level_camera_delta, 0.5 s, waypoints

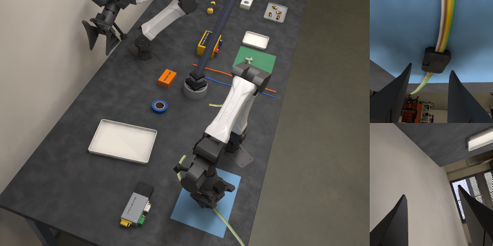R -260 922 1082, -34 49 -80, 89 -12 -45, 75. L 168 1038 505, 34 88 -34, 72 -1 69, 56. Camera 1861, 7 78 62, 100 -9 0

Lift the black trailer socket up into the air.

L501506499500501500492
